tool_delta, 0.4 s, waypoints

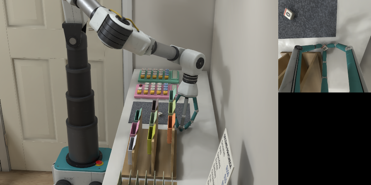R 175 839 1503, -13 99 -7, 78 5 -63, 23, tips 0 -17 199, 15 9 199, -16 9 200. Base. Camera 853, 0 41 91, 100 0 0

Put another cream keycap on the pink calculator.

R502495489500500498485t500503499i498499500m503498499 B500500500
